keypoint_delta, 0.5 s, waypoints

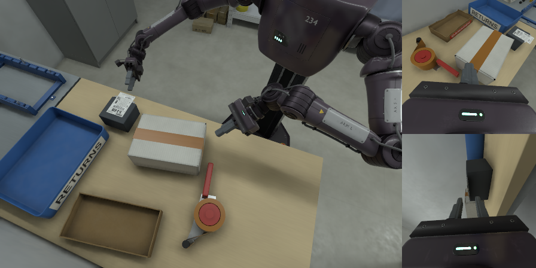R -322 762 666, -5 0 -100, 1 100 0, 30. L 68 639 353, -77 58 -28, -35 -1 94, 0. Base. Camera 834, 1 88 48, 100 -1 0

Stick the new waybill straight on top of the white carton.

R500498446501499500500499499 L500500500498500505501500496 B500500500
